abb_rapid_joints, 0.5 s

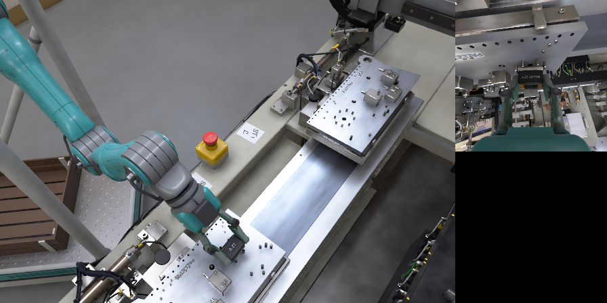R joints 47 47 89 5 -94 3, 871 -582 184, 51 -42 -75, 71 70 9, 41. Camera 884 -825 834, 0 58 -81, 99 -8 -6
MoveAbsJ [47.0,47.0,88.6,4.8,-94.2,2.7], vmax, fine, tool0;
g_MoveTo 40.8;

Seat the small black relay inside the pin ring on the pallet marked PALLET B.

MoveAbsJ [45.3,41.1,94.7,0.2,-85.6,0.0], vmax, fine, tool0;
g_MoveTo 31.3;
